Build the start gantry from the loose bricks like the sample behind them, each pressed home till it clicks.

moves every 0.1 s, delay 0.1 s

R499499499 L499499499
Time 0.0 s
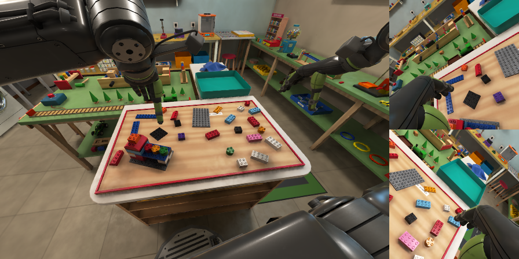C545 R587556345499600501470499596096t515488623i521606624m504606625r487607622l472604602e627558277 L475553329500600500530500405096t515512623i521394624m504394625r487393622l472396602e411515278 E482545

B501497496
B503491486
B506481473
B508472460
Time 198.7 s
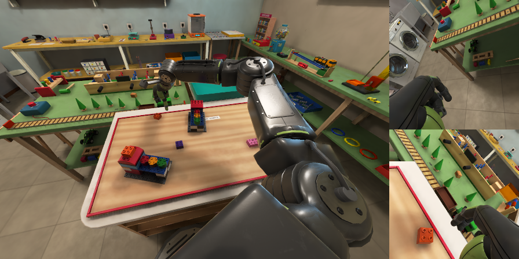C545 R460595393500600500434500576074t515503624i524592625m507592625r490540566l478539559e546539344 L350587284503600497570496428033t515486610i515420611m506456574r490459566l478460559e386511199 E464545

R482513497500472501500e485521502
R487513498500478501500e485517501
R492514498500483501500
R496511498500490500500
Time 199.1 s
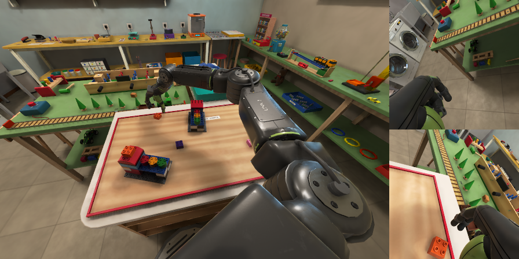C545 R452601392499600500411499546074t515503624i524592625m507592625r490540566l478539559e540546345 L350587284503600497570496428033t515486610i515420611m506456574r490459566l478460559e386511199 E464545

R499508499500496500500
hold
hold
R501499499
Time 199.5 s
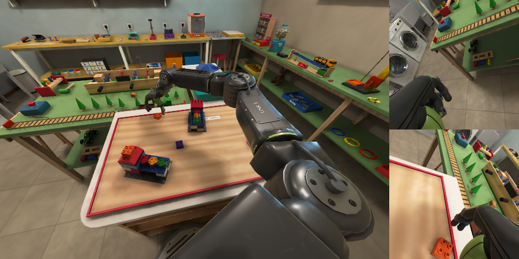C545 R451604392499600500408499540074t515503624i524592625m507592625r490540566l478539559e538550345 L350587284503600497570496428033t515486610i515420611m506456574r490459566l478460559e386511199 E464545

hold
Rt500507500i500495500m500495500
R501500500
R501501500t500507500i500495500m500495500
Rt499506500i500495500m500495500
R501501500t499505500i500495500m500495500
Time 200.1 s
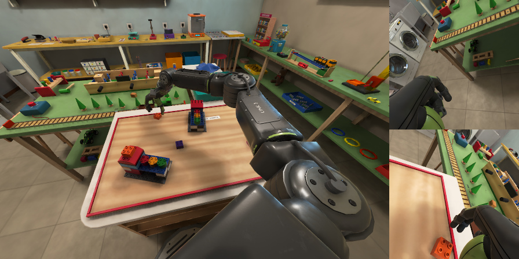C545 R451605392499600500408499540063t516509624i524587625m507587625r490540566l478539559e538550345 L350587284503600497570496428033t515486610i515420611m506456574r490459566l478460559e386511199 E464545

R501501500501499500500t500505500i500495500m500495500
R501501499t500504500i500495500m500495500
R500501499t500504500i500495500m500495500
R501502500t500503500i500495500m500495500
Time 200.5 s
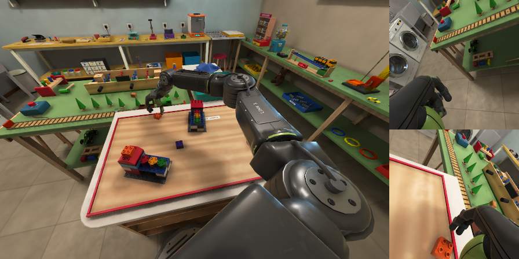C545 R451606393499600500408499539051t515515624i524581625m507581625r490540566l478539559e538550345 L350587284503600497570496428033t515486610i515420611m506456574r490459566l478460559e386511199 E464545

R501506500t500503500i500495500m500495500
R501510500t500503500i500495500m500495500
R501511499t500503500i500495500m500495500
R501508499t500503500i500495500m500495500
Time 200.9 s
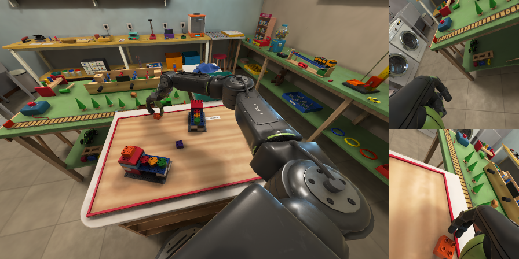C545 R451609393499600500408499539041t515518624i524574625m507574625r490540566l478539559e538552345 L350587284503600497570496428033t515486610i515420611m506456574r490459566l478460559e386511199 E464545

Rt500503500i500495500m500495500
Rt500503500i500495500m500495500
Rt500500501i500495500m500495500
Rt500498500i500495500m500495500
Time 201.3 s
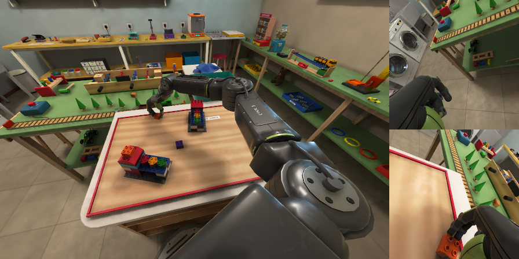C545 R451611393499600500408499539031t515522624i524568625m507568625r490540566l478539559e538553345 L350587284503600497570496428033t515486610i515420611m506456574r490459566l478460559e386511199 E464545

Ri500494500m500495500
Rt500502500i500499500m499500500
Rt501515498i499497499m499497499r500500499l500500499
Rt502526494i498492497m499493496r500500497l501500497
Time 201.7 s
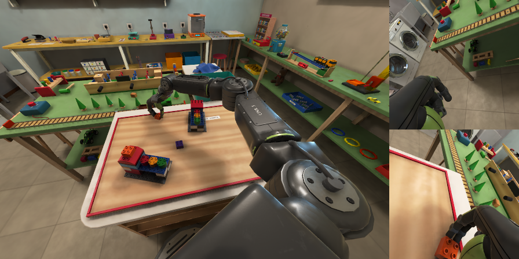C545 R451611393499600500408499539030t515519624i524563626m507564625r490540566l478539559e538553345 L350587284503600497570496428033t515486610i515420611m506456574r490459566l478460559e386511199 E464545

Rt503531490i498486495m500487494
Rt503528491r500500497
R501498499t503528491i498484494m500485494r500500497l501500498
R501491500500501500500m499485494l501500498
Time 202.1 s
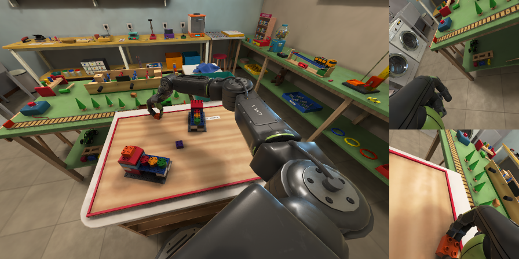C545 R451611393499600500408499539026t515524624i524565626m507565625r490540563l479539557e538553345 L350587284503600497570496428033t515486610i515420611m506456574r490459566l478460559e386511199 E464545

R503482500500504500500r500500497l500500498
R510467500500510500500i497485495r500500497l500500498
R520455500500516500500e522470499
R536453502500524500500t503529490m499486494r500501498l500501498e533466497
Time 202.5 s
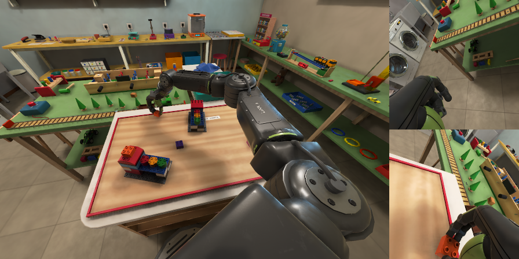C545 R453604393499600500411499546026t515523624i524564625m507564625r490540560l479539554e541549345 L350587284503600497570496428033t515486610i515420611m506456574r490459566l478460559e387511198 E464545

R550459502500530500500e542470494
R559468503499533500500e543477492
R561475504499535500500r499501499l500501499e541484490
R560482503499534500500e535490490
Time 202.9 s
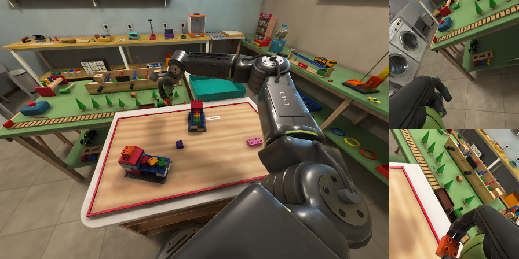C545 R472586394499600501437499578026t515523624i524564625m507564625r491540558l479540552e558536342 L350587284503600497570496428033t515486610i515420611m506456574r490459566l478460559e386511199 E464545

R558486503499532500500e531494490
R551491502499529500500r500501499l500501499
R543495501500525499500
R533502501500519499500
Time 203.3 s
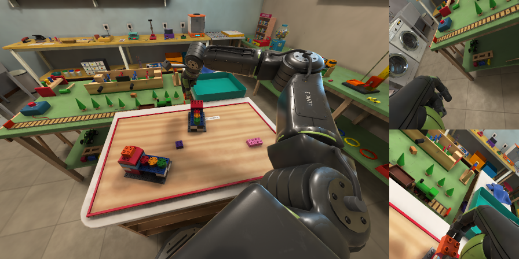C545 R496580395498600500479499598026t515523624i524564625m507564625r490541557l478541551e572533338 L350587284503600497570496428033t515486610i515420611m506456574r490459566l478460559e386511199 E464545

R523508501499513499500r500502499
R512510500499507499500
R504508500
R501504499
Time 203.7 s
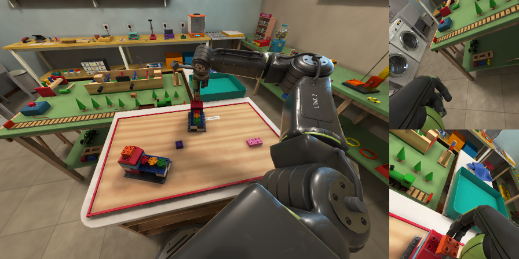C545 R506583395499600500500500600026t515523624i524564625m507564625r490543556l478542551e576535336 L350587284503600497570496428033t515486610i515420611m506456574r490459566l478460559e386511199 E464545

R501501499500500500500
hold
R500499499
hold
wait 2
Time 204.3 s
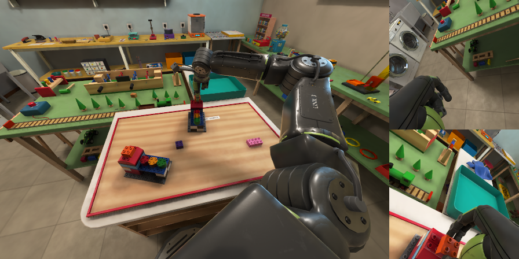C545 R507584395499600500501500600026t515523624i524564625m507564625r490543556l478542551e576535336 L350588284503600497570496428033t515486610i515420611m506456574r490459566l478460559e386511199 E464545

R499499499
hold
hold
hold
R500501500500501500500
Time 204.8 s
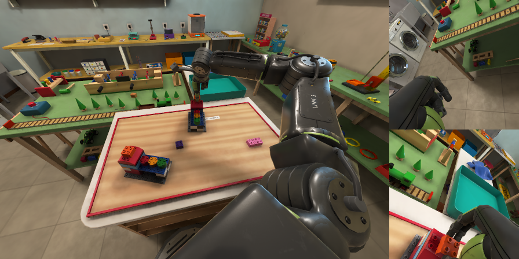C545 R506584395499600500501500600026t515523624i524564625m507564625r490543556l478542551e576535336 L350588284503600497570496428033t515486610i515420611m506456574r490459566l478460559e386511199 E464545

R499504502499502499500
R499504502
R500503500500500500500
R500504499
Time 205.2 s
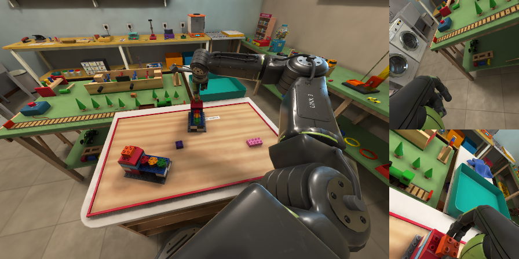C545 R506586396500600499502501600026t515523624i524564625m507564625r490543556l478542551e575536337 L350588284503600497570496428033t515486610i515420611m506456574r490459566l478460559e386511199 E464545

R501506499
hold
R501504499
hold
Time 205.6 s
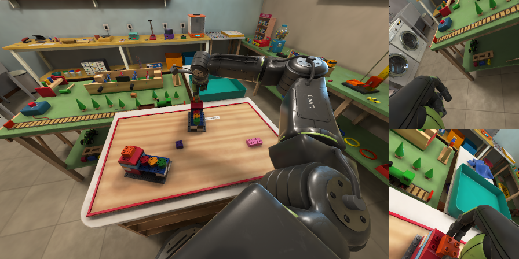C545 R506587397499600500502500600026t515523624i524564625m507564625r490543556l478542551e575536337 L349588284503600497570496428033t515486610i515420611m506456574r490459566l478460559e386511199 E464545

hold
R502510498499500499500t503533488i498483494m499485493
R503516497t503536487i498482494m499483493
R503518497498500499500i497482493
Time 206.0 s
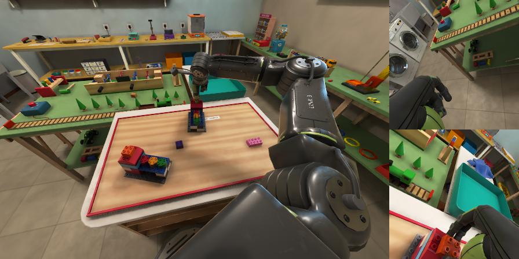C545 R506588397500600500502500600025t515524624i524564625m507564624r490543556l478542551e575537338 L349588285503600497570496428033t515486610i515420611m506456574r490459566l478460559e386511200 E464545

R503522496497500498500t504537486e498502501
R503523496m498483493
hold
R504522497497500498500
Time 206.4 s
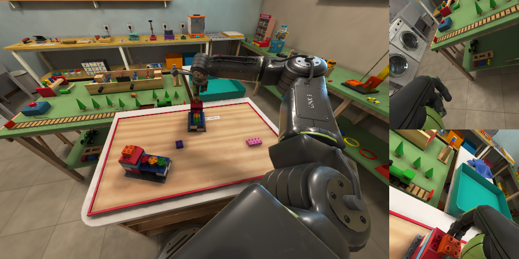C545 R506588397499600500502500600025t514525624i523565625m506565624r490543556l478542551e574536338 L349587285503600497570496428033t515486610i515420611m506456574r490459566l478460559e386512200 E464545

hold
R504520497t503528491i498485496m499486495
R503509498498500499500t501510498i499495499m500495499
R501499500499500500500t500499500i500501500m500501500
R501497500t500497500i500503500m500502500
R501497499t500496500i500505500m500505500
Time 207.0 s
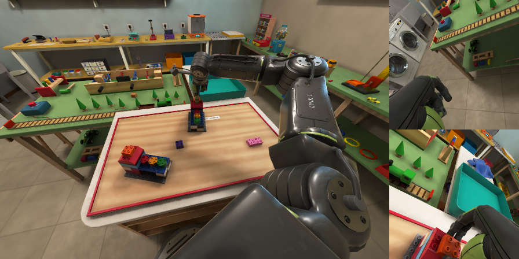C545 R506588396500600499502501600028t514523624i523565625m506566625r490543556l478542551e575536337 L350587284503600497570496428033t515486610i515420611m506456574r490459566l478460559e386511199 E464545

R501491499t501485500i500518500m500519500r500498504l500498504
R502484499t501479500i500521500m500522500l500499503
R511475500t501486500r500498507l501498506
R523470503m500507500r500499504
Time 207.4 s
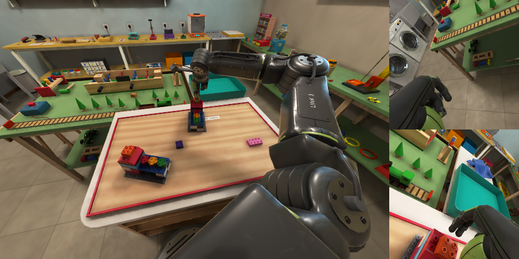C545 R506585396500600499502501600058t515509624i524581626m506582625r490542559l478540553e575535337 L350587284503600497570496428033t515486610i515420611m506456574r490459566l478460559e386511199 E464545

R535474505t500501500r500500504l500500503
R541480505501500500500t500501500r500500502l500500502
R540485505r500500502l500500502e524504487
R534488505r500500502e519503489
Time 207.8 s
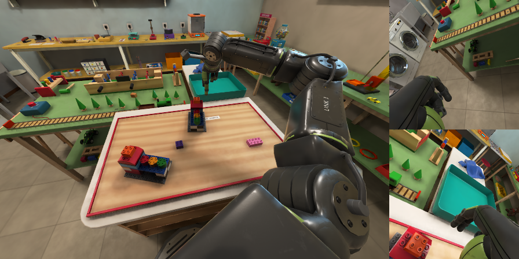C545 R519574398499600500502500600070t515504624i523589625m506589625r490541564l478540557e584535332 L350587284503600497570496428033t515486610i515420611m506456574r490459566l478460559e386511199 E464545

R526491504e513503492
R520493502r500499501
R514495501
R509496500
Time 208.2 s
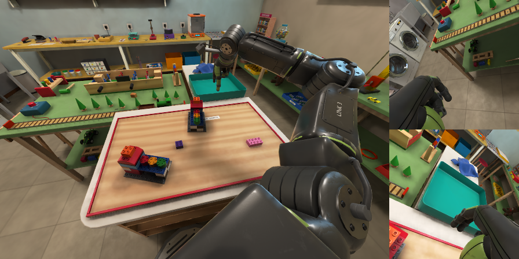C545 R531570400500600500502500600070t515504624i523589625m506589625r490541566l478540559e590537328 L349587284503600497570496428033t515486610i515420611m506456574r490459566l478460559e386511199 E464545

hold
hold
hold
R500499499
hold
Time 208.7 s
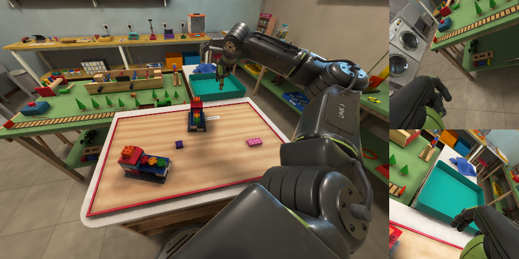C545 R534569400500600500502500600070t515504624i523589625m506589625r490540566l478540559e591537328 L349587284503600497570496428033t515486610i515420611m506456574r490459566l478460559e386511199 E464545

R501499499500500501500
hold
hold
hold
hold
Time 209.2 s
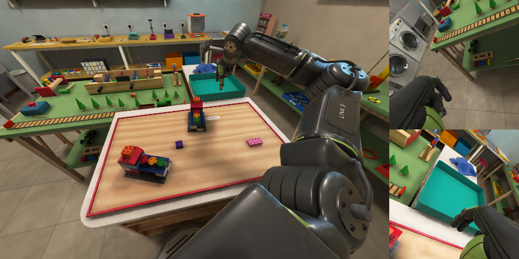C545 R534570400499600500502500600070t515504624i523589625m506589625r490540566l478540559e592538327 L349587284503600497570496428033t515486610i515420611m506456574r490459566l478460559e386511199 E464545

hold
hold
hold
hold
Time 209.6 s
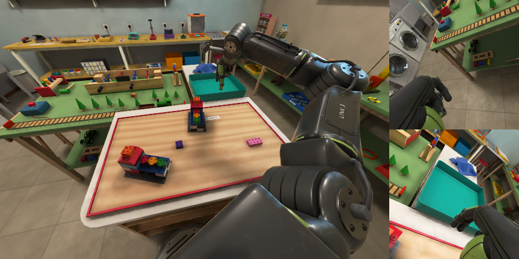C545 R534570400499600500502500600070t515504624i523589625m506589625r490540566l478540559e592538327 L349587284503600497570496428033t515486610i515420611m506456574r490459566l478460559e386511199 E464545

hold
hold
hold
hold
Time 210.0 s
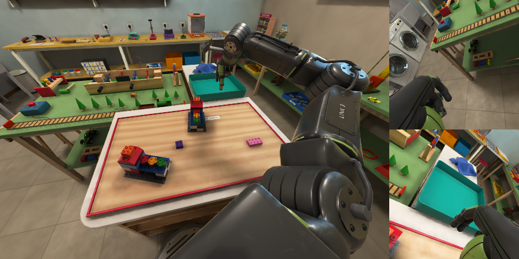C545 R534570400499600500502500600070t515504624i523589625m506589625r490540566l478540559e592538327 L349587284503600497570496428033t515486610i515420611m506456574r490459566l478460559e386511199 E464545

done
